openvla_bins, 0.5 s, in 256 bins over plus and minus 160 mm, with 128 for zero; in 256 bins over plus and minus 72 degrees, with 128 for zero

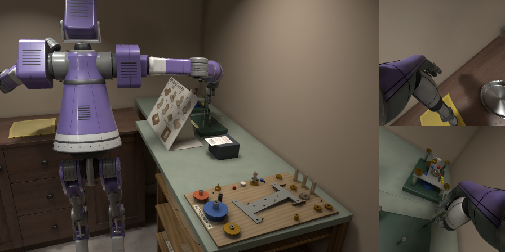R 116 -156 1887, -4 91 42, -4 -42 91, 6, tips 15 36 124, 24 59 126, 5 55 125, -10 43 56. L -735 -281 1796, -4 92 39, 21 39 -89, 96, tips 15 12 123, 21 -106 124, 4 -106 125, -13 -107 122. Base. Camera 725, 4 -92 -39

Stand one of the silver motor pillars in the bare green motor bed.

126 161 143 128 128 128 0 127 127 129 128 127 128 129 128 128 128 128 128 128 128 128 128 128 128 255 128 128 128 128 128 128 128 128 128 128 128 128 128 128 128
